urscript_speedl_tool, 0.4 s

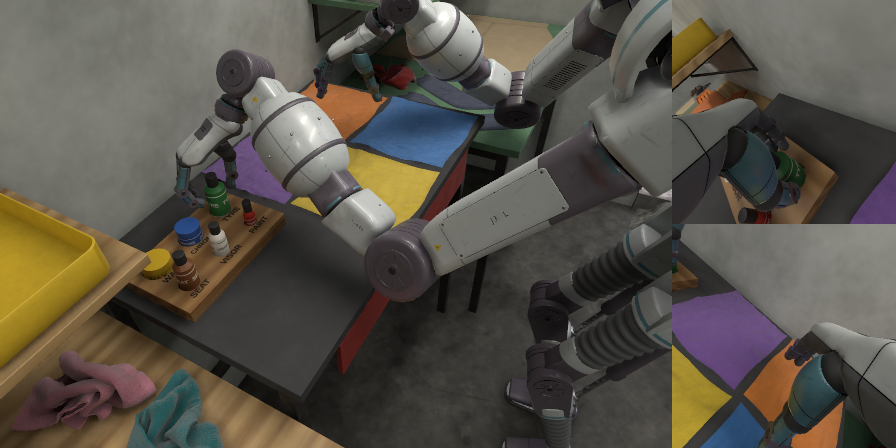R -11 590 1095, 0 100 0, -95 0 30, 119, tips 21 -14 152, 30 130 154, 6 130 155. L -300 625 793, 1 100 0, 83 -1 56, 54, tips 21 -21 153, 30 -95 155, 5 -96 154. Base. Camera 1560, -5 68 73, 100 7 0

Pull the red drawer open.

speedl(in_tool([0.000, 0.000, 0.000, 0.00, 0.00, 0.00]), a=5) # right
rq_move(0) # right
set_thumb([0.000, 0.000, 0.000]) # right
set_index([0.000, 0.000, 0.000]) # right
set_middle([0.000, 0.000, 0.000]) # right
speedl(in_tool([0.000, 0.000, -0.012, 0.00, 0.00, 0.00]), a=5) # left
rq_move(133) # left
set_thumb([0.000, 0.000, 0.000]) # left
set_index([0.000, 0.000, 0.000]) # left
set_middle([0.000, 0.000, 0.000]) # left
set_base([0.000, 0.000, 0.000])
